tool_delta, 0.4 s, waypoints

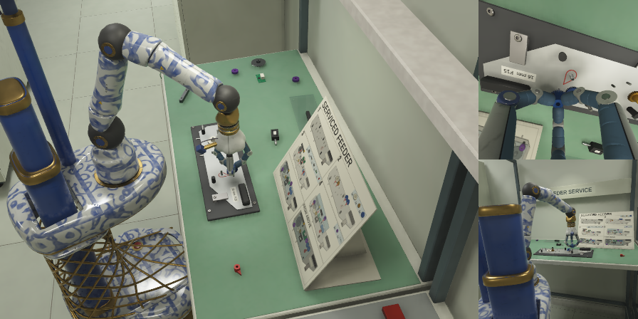R -87 1050 1121, 0 100 -1, 7 1 100, 10, tips 0 -14 131, 12 7 131, -11 6 131. Base. Camera 1093, -4 67 74, 100 7 0

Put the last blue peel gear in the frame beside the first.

R500502505499499500490t500507495i489494492m511494491 B500500500
